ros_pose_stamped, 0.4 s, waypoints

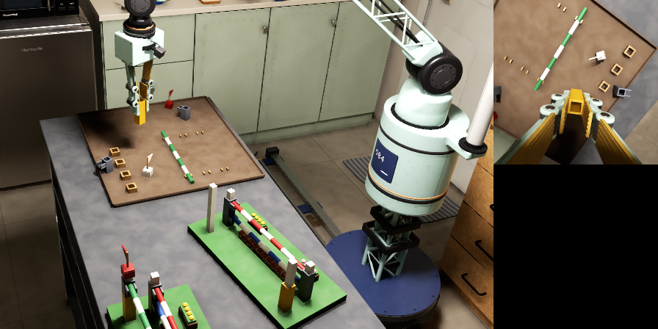R 941 -220 182, 1 -2 -100, 90 43 0, 23. Base. Camera 1380 1344 1122, -38 -72 -58, -91 41 9
pose: {position: {x: 0.9408, y: -0.2197, z: 0.1818}, orientation: {x: 0.532, y: 0.846, z: -0.005, w: 0.008}}
gripper: {position: 0.0226}
base: {forward: 0.0000, left: 0.0000, turn_left: 0.000}

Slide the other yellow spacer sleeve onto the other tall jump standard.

pose: {position: {x: 0.9190, y: -0.0776, z: 0.2219}, orientation: {x: 0.569, y: 0.823, z: -0.003, w: -0.001}}
gripper: {position: 0.0143}
base: {forward: -0.0001, left: 0.0000, turn_left: 0.000}
